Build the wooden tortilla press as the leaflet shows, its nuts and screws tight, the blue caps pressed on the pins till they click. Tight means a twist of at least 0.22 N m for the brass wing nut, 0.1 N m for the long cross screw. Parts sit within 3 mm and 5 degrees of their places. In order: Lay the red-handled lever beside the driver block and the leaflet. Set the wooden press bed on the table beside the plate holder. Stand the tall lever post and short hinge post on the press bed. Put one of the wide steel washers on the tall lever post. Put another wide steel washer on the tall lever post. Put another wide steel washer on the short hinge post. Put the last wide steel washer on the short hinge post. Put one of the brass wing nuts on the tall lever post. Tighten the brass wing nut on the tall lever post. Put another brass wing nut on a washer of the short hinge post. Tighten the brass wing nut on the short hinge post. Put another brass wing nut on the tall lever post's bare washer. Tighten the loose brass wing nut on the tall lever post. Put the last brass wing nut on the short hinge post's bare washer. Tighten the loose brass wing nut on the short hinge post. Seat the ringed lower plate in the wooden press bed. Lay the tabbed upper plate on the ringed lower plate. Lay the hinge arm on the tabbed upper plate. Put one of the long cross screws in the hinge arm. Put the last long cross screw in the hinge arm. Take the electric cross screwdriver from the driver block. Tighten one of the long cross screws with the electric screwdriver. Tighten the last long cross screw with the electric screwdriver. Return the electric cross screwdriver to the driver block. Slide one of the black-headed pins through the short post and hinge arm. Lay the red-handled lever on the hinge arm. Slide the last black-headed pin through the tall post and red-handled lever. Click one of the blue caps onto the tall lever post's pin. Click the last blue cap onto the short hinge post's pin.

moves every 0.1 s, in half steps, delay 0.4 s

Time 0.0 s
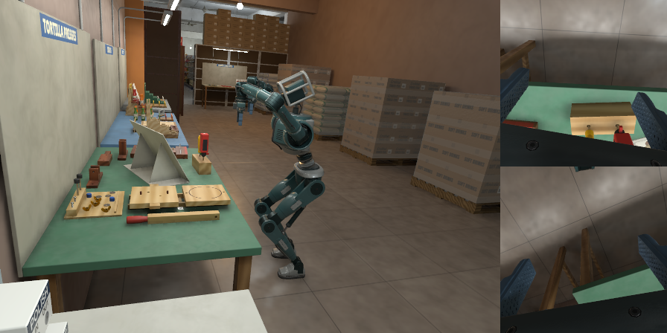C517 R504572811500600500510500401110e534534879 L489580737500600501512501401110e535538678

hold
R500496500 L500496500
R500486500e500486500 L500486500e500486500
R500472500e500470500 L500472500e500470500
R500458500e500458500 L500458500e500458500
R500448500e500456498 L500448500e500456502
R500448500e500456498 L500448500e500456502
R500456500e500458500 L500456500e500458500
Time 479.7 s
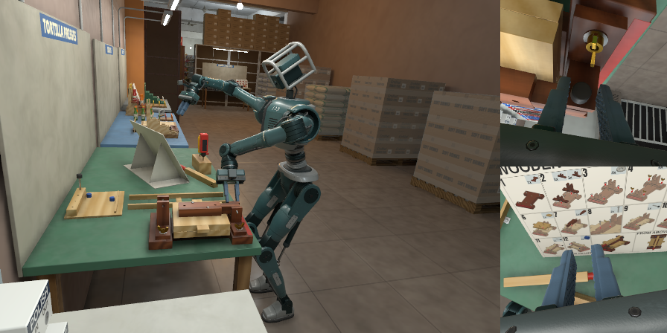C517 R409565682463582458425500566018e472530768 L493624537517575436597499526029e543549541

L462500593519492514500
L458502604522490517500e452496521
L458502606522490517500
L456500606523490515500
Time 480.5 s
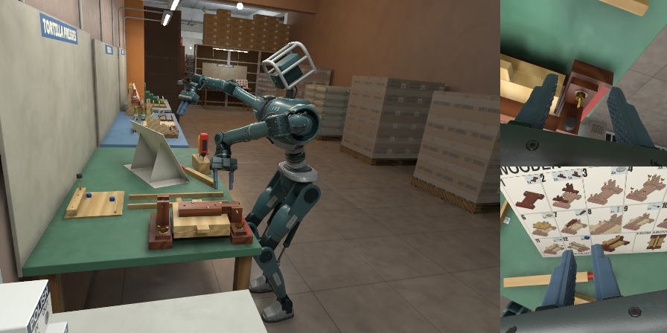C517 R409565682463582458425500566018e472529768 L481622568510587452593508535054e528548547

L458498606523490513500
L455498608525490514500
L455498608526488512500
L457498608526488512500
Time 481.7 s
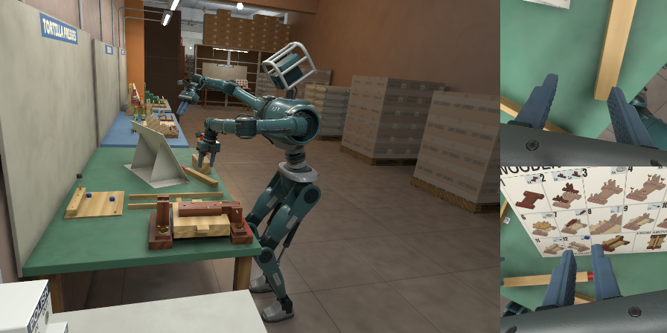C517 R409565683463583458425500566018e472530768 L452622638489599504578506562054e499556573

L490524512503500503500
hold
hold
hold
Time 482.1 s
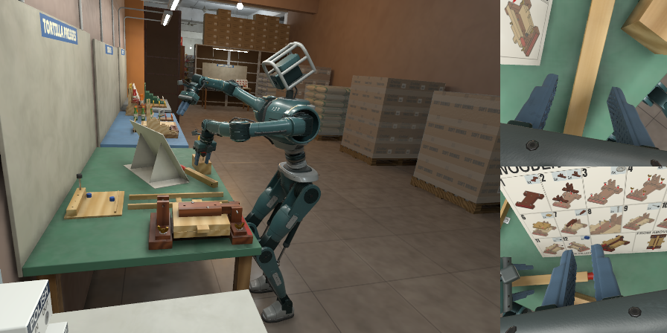C517 R409565683463582458425500566018e472530768 L445625655484597517574500568054e493562583

hold
L499510502
L499522504
L498536508e496510513
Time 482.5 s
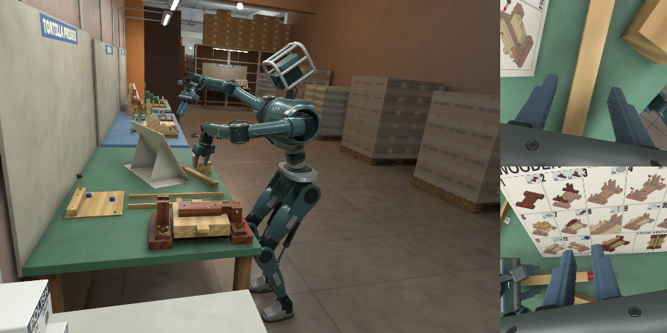C517 R409565682463582458425500566018e472530768 L443628657483597518574500568054e493564584

L497546510501500498500e494516519
L495552511e496526522
L495552511
L494544507
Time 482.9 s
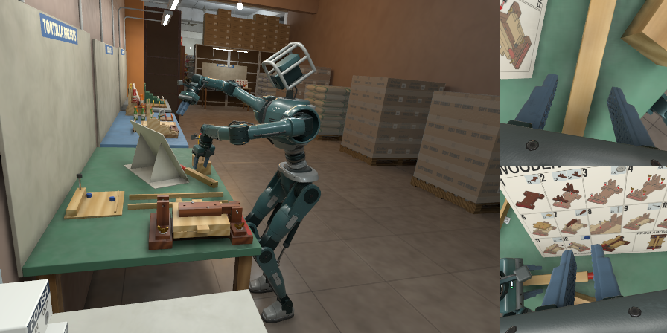C517 R409565683463582458425500566018e472530768 L443631658483597518574500568054e493565585

L496532505
L494522505
L497514503
L499508502
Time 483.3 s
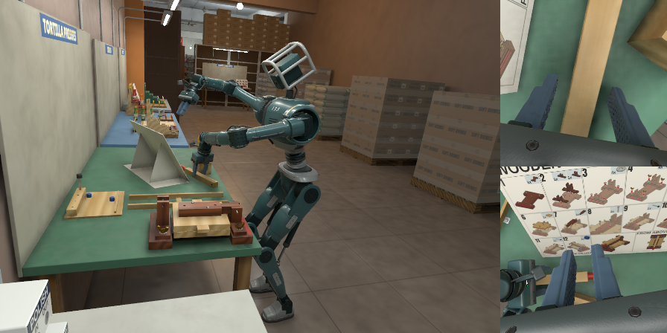C517 R409566683463583458425500566018e472530768 L442642660484597518574500568054e492570589

hold
L500500500
L500500500498500499464
hold
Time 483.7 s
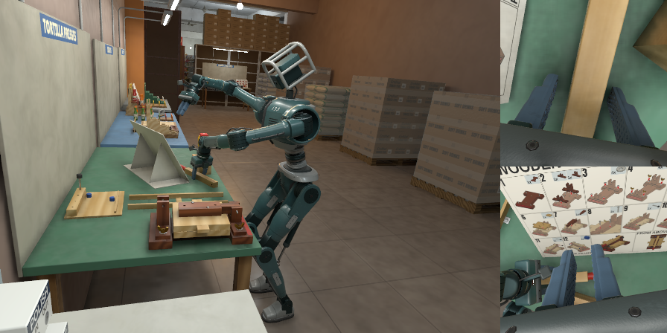C517 R409566683463582458425500566018e472530768 L441647661484597518574500568054e492573591

hold
hold
hold
hold
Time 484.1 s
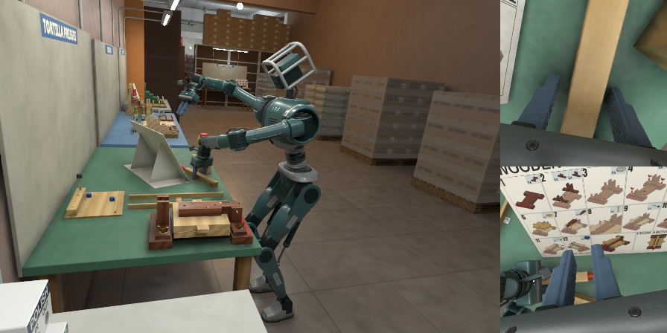C517 R409565682463582458425500566018e472530768 L441647661484597518574500568046e492573592

L500498500
L500492500
L500482500
L500462500
L500448500
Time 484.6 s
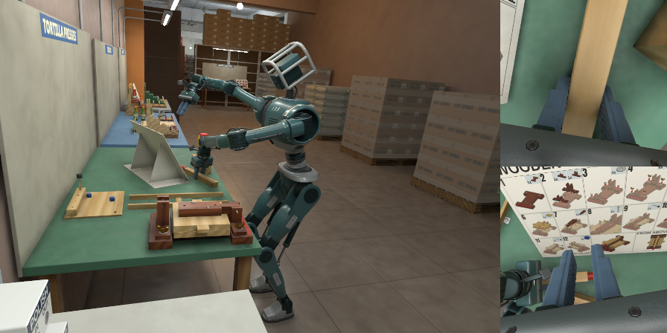C517 R409565683463582458425500566018e472530768 L441647661484597518574500568030e492573592

L500446500
L500458500
L500478500
L500492500
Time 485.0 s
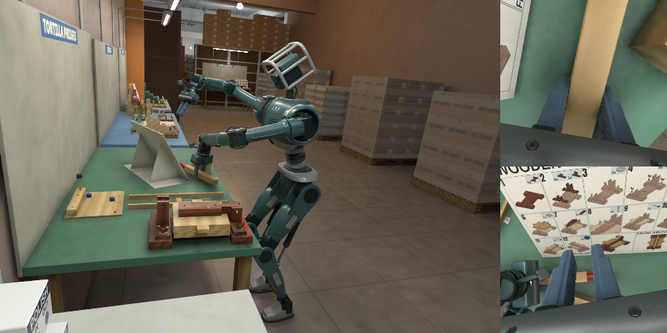C517 R409566683463582458425500566018e472530768 L441641661484597517574500568030e492571591

hold
L500498500
L501498498
L503494484
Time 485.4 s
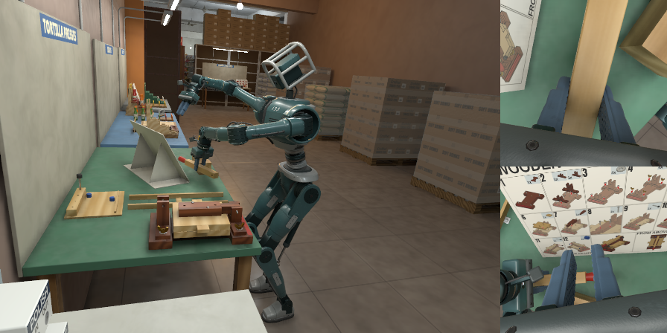C517 R409566683463582458425500566018e472530768 L441634661484597518574500568030e491567590

L506490464500504500500
L510484438500510500500
L513478414498514501500
L518472399496520501500
L523470396494526498500
L525470395492532498500
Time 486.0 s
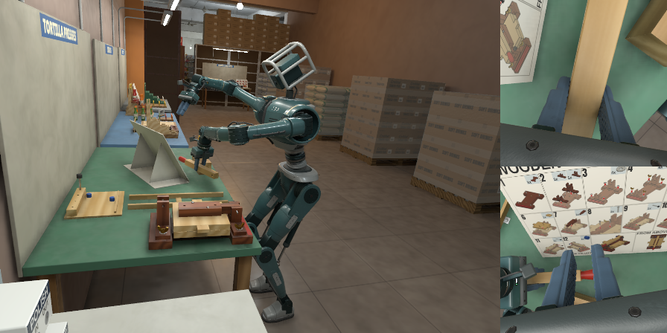C517 R409566683463582458425500566018e472530768 L442633656484597518575500566030e493566586

L526470393492540500500
L529470396492546498500
L532466393492554498500
L535466396492562498500
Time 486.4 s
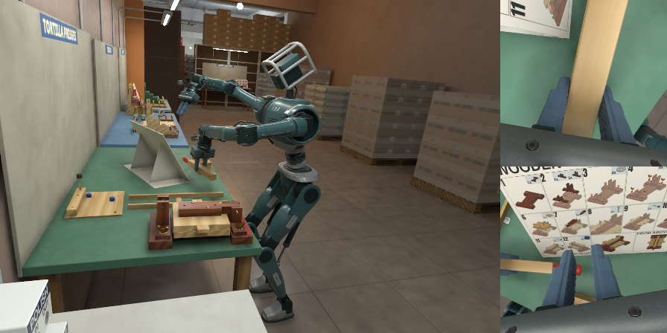C517 R409566682463582457425500566018e472530768 L447627634487598517585502553030e501562570

L535468398492568498500e552476457
L536468402495572496500
L535468404495574494500
L534468408497576495500
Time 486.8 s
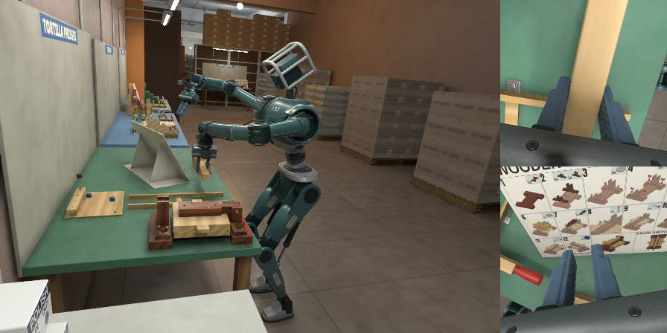C517 R409566682463582458425500566018e472530768 L453620611495599516598503518030e513558557

L535470412500578494500
L535472419502580494500
L534472422504580493500
L530474428506576493500
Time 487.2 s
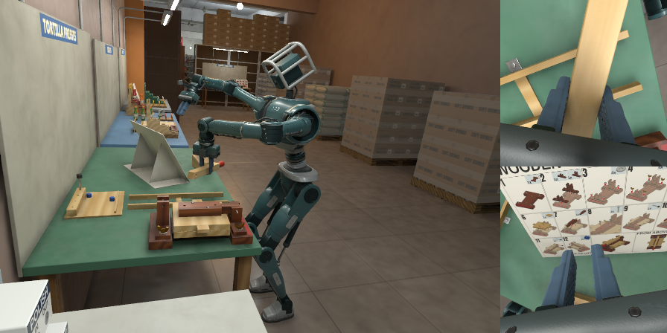C517 R409565682463582458425500566018e472530768 L461614590505599513593500464030e523554549

L527478437507568492500
L521482450506552493500
L514488469503534497500e509490497
L507494483501518498500
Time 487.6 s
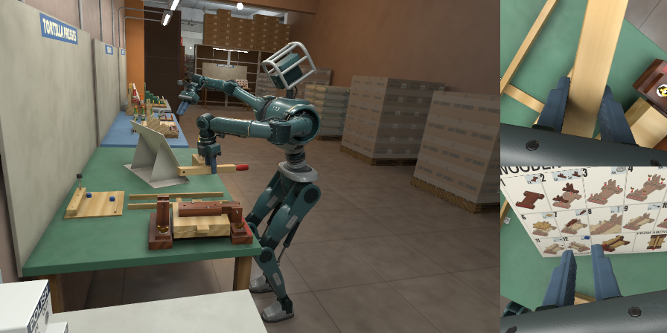C517 R409565682463582458425500566018e472530768 L468607573517598510558498419030e530553545

hold
hold
hold
hold
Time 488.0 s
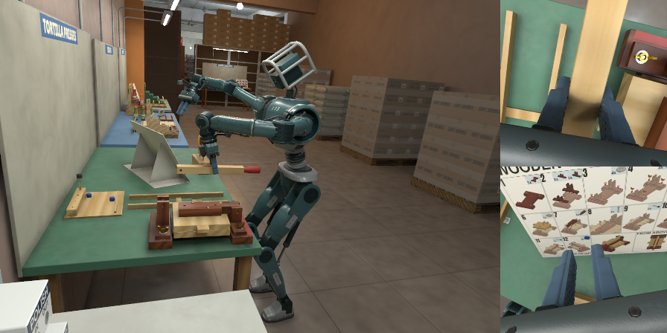C517 R409565682463582458425500566018e472529768 L473604564523597507527501404030e533552544

B501503500
B503508500
B506515500
B509520500
B511525500
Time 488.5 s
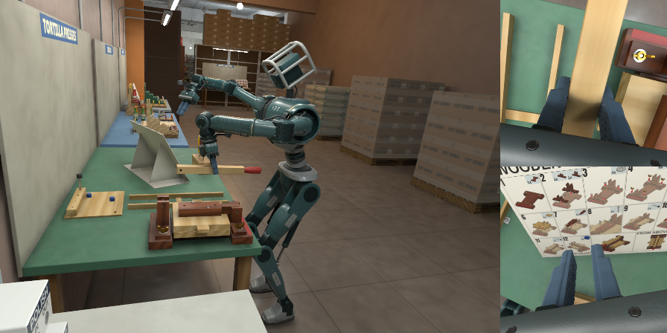C517 R409566682463582458425500566018e472529768 L473604564524597507526500404030e533551544

B512529500
L500498500 B513533500
B514535501
B515535501
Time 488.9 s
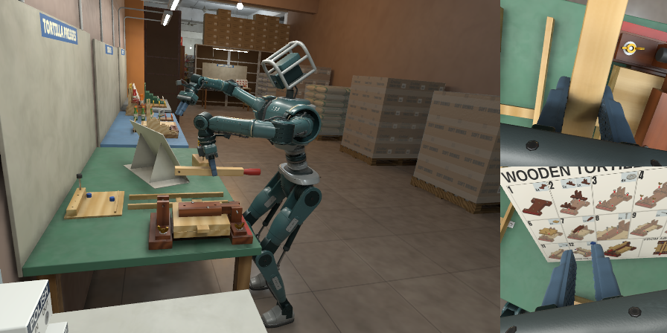C517 R408565675463582458425500566018e471529762 L472604556524597507526500404030e532551538

B515535500
B515536500
B514534500
B512530500
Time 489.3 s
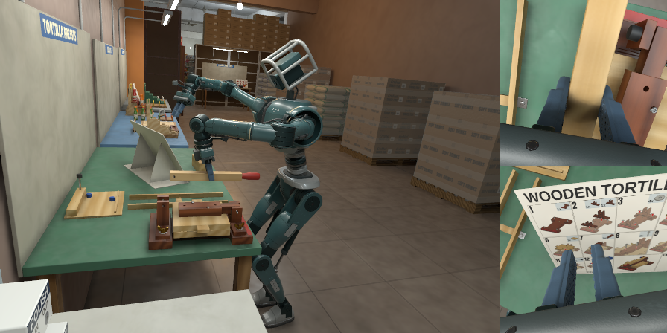C517 R406565659463583458425500566018e469529747 L471604541524597507526500404030e531551523

B511526500
B509522500
B507517500
B505511500
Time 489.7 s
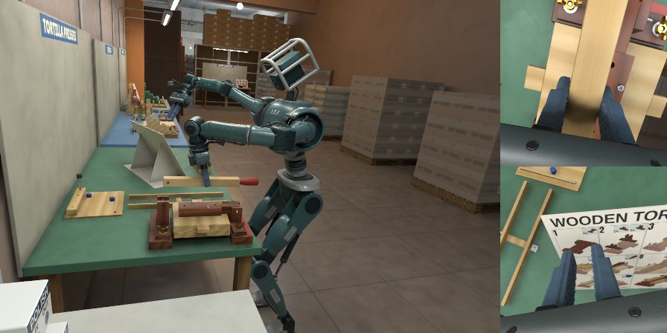C517 R405565643463583458425500566018e468529731 L469604525524597507526501404030e529551507

B502505501
hold
hold
hold
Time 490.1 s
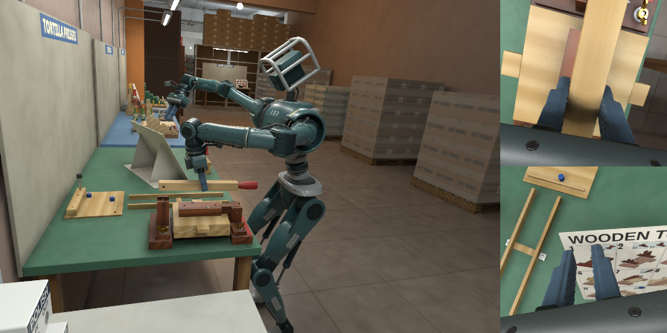C517 R404565634463583458425500566018e467529720 L468604515524597507526501404030e528551496

hold
L491516503
L484528506500502500500
L488524505
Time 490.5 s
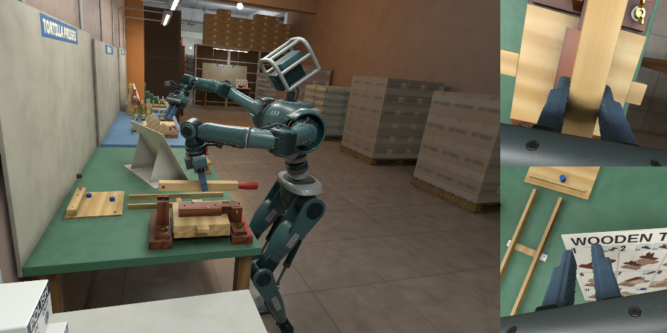C517 R404565633463582457425500566018e466529719 L468604515524597507527500404030e529551495

L495506503
hold
L500498500
hold
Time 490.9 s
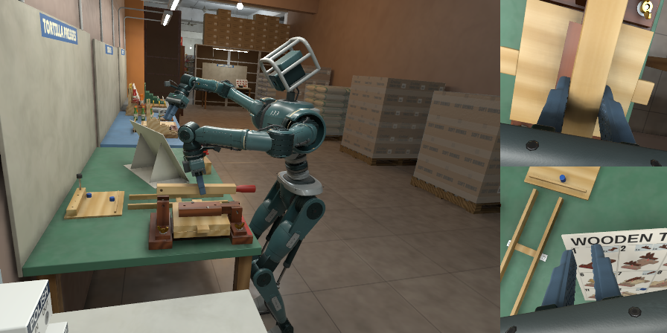C517 R404566633463583457425500566018e466529719 L466608515524597507526500403030e527552496

hold
hold
L502498501
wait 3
L508506502487500496500
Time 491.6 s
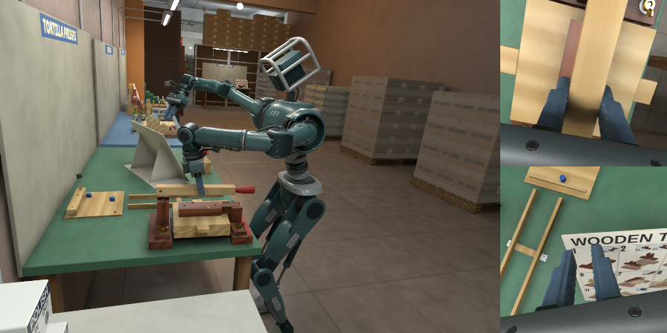C517 R404565633463582457425500566018e466529719 L466608515524597507526500403030e526553496

L514512502473502492500
L510512501467502490500
L504510499469500491500
L500512500481500494500
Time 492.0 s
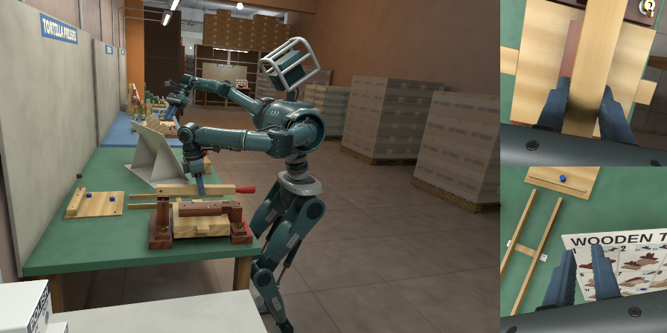C517 R404565633463582457425500566018e466529719 L466608515524597506526499403030e526553496

L499512502
L498508506
L499502510
L497500510504500501500
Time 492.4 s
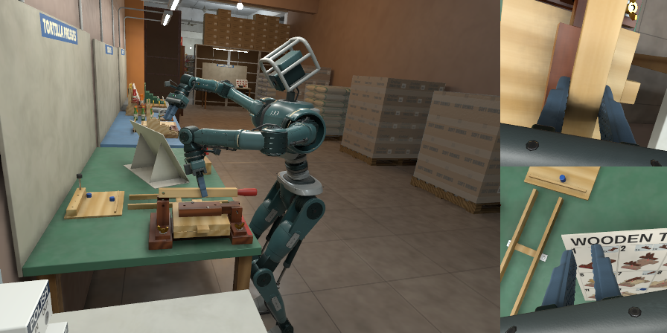C517 R404566633463583457425500566018e466529719 L468611516530594484524477406030e522552498

L498500506510502503500
L499502504521504506500
L499504502529504507500
L500506500529502507500
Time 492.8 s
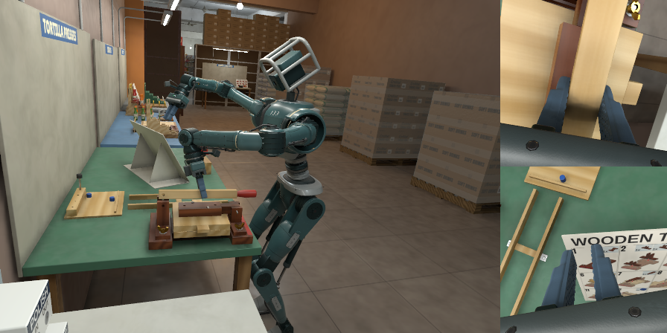C517 R404566633463583457425500566018e466529719 L468613517530594483525475406030e521553499

L500508500524502505500
L501508498513502504500
L501504498
L501502498
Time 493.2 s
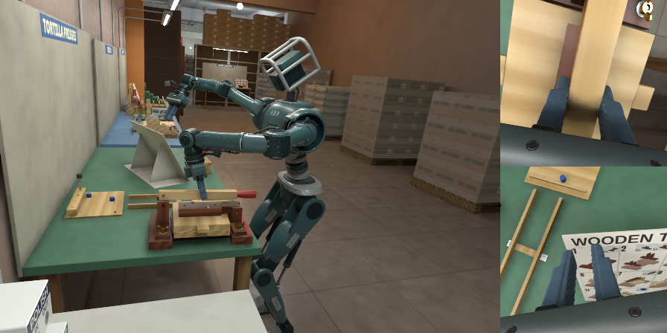C517 R404565633463582457425500566018e466529719 L468614517526596499526492404030e524554497

hold
hold
L500498500
hold
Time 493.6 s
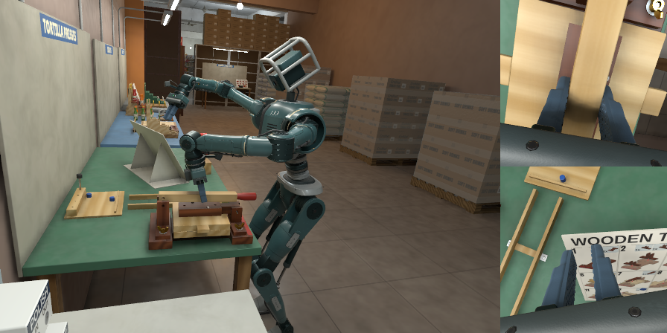C517 R404565633463582457425500566018e466529719 L468615516524597506525500403030e528556495

L500502500
L500508500
L500512500
L500512500501500498500
L500510500
L500510500
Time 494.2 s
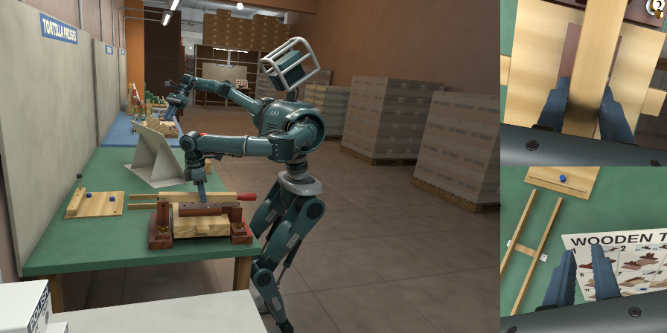C517 R404565633463582457425500566018e466529719 L468616516524597506525500403030e528556495

L500510500
L500510500
L500508500
hold
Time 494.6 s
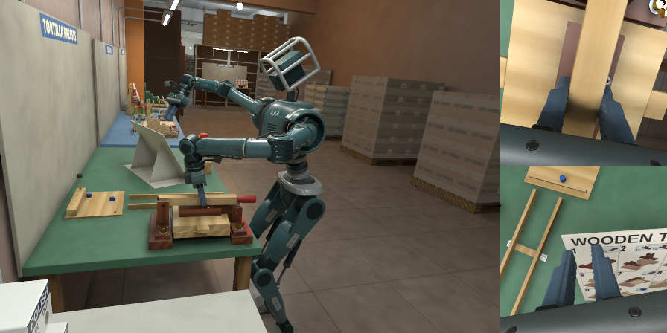C517 R404566633463582457425500566018e466529719 L468619516525597507525500403030e527557496

L500500500500500500500
hold
hold
hold
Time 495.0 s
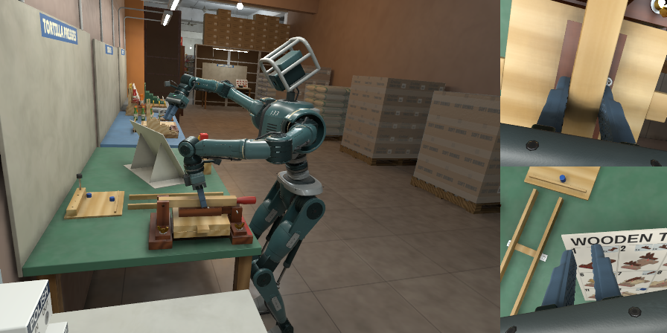C517 R404565633463582457425500566018e466529719 L468620516526596506525500403030e526557496

hold
hold
L500500500499500502514
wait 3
L500498500
L500488500
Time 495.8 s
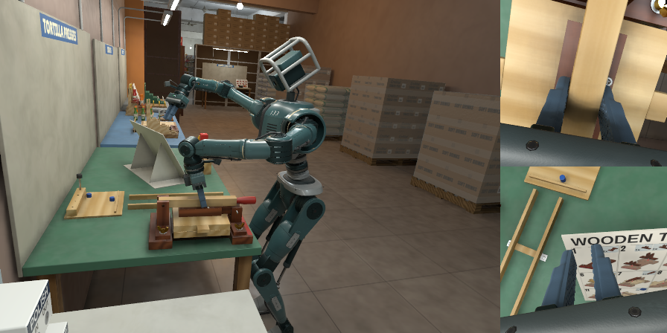C517 R404566633463582457425500566018e466529719 L468620516525597506525500403035e527557496

L502474501
L502454501
L500442500
L500448500
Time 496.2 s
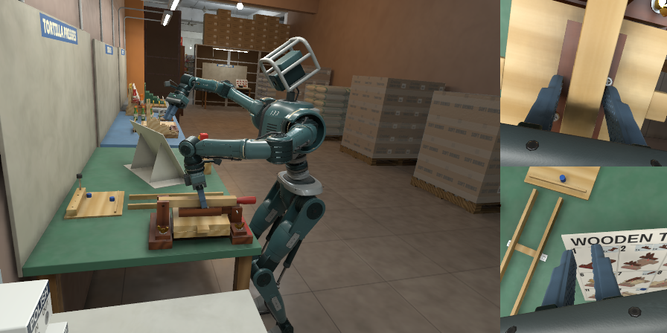C517 R404565633463582457425500566018e466529719 L468619516525597506525500403044e527557496

L500464500
L500482500
hold
hold
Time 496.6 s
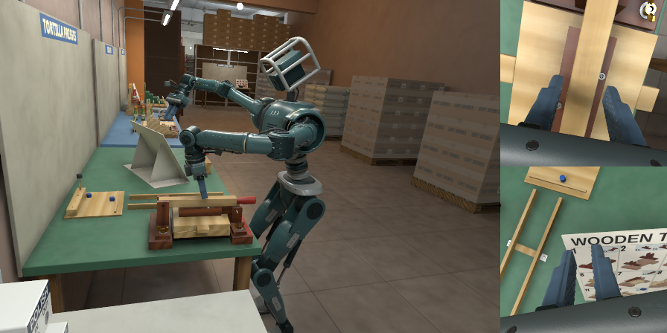C517 R404565633463582457425500566018e466529719 L468610516525597506525500403044e527554495

hold
B500500502
B500499509
B501498519
B501496529
B502495538
